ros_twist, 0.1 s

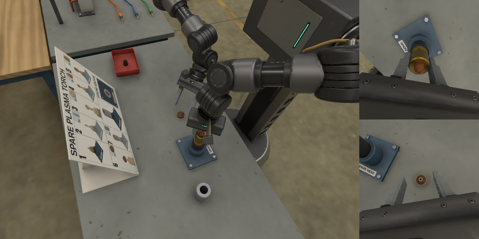R 520 -13 908, 56 31 -77, 48 -88 0, 58. L 556 159 963, 0 0 -100, 68 -73 0, 38. Camera 849 409 1629, -33 -43 -84, -86 50 8

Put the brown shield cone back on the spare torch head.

right_twist: {linear: {x: 0.000, y: 0.000, z: 0.000}, angular: {x: 0.00, y: 0.00, z: 0.00}}
right_gripper: {position: 0.058}
left_twist: {linear: {x: 0.000, y: 0.000, z: 0.000}, angular: {x: 0.00, y: 0.01, z: -0.04}}
left_gripper: {position: 0.052}
